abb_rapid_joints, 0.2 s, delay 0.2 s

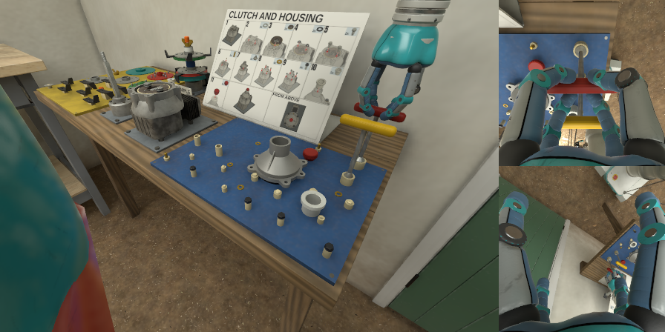R joints 121 70 -78 96 127 -109 -32, 383 -249 1301, 0 0 -100, 0 100 0, 126, tips 0 -73 123, 72 0 123, 0 72 123, -72 0 123. L joints 71 33 -59 70 -106 93 11, 552 175 936, 0 1 -100, 81 -59 -1, 21, tips 0 17 122, 17 0 123, 0 -17 123, -16 0 123. Torso joints 483. Base. Head 47 37. Camera 135 64 1090, 54 58 -61, 73 -68 0
T_ROB_R: MoveAbsJ [121.2,70.2,-77.5,95.8,126.5,-109.0,-32.3], vmax, fine, tool0;
T_ROB_R: g_MoveTo 126.1;
T_ROB_R: Set_thumb [0.0,-72.6,123.2];
T_ROB_R: Set_index [72.4,0.0,123.3];
T_ROB_R: Set_middle [0.0,72.4,123.3];
T_ROB_R: Set_ring [-72.4,0.0,123.3];
T_ROB_L: MoveAbsJ [70.7,33.4,-59.4,70.2,-105.6,93.3,10.8], vmax, fine, tool0;
T_ROB_L: g_MoveTo 20.9;
T_ROB_L: Set_thumb [0.0,17.5,122.5];
T_ROB_L: Set_index [17.5,0.0,122.6];
T_ROB_L: Set_middle [0.0,-16.9,123.1];
T_ROB_L: Set_ring [-16.4,0.0,123.2];
Set_torso [482.8];
Set_base [0.0,0.0,0.0];
Set_head [47.2,37.4];

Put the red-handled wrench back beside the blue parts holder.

T_ROB_L: MoveAbsJ [70.6,33.4,-59.4,70.1,-105.6,93.1,10.8], vmax, fine, tool0;
T_ROB_L: g_MoveTo 40.4;
T_ROB_L: Set_thumb [0.0,27.8,122.6];
T_ROB_L: Set_index [28.0,0.0,122.7];
T_ROB_L: Set_middle [0.0,-28.4,122.7];
T_ROB_L: Set_ring [-28.0,0.0,122.8];
Set_base [-0.3,0.0,0.0];
Set_head [47.1,37.4];
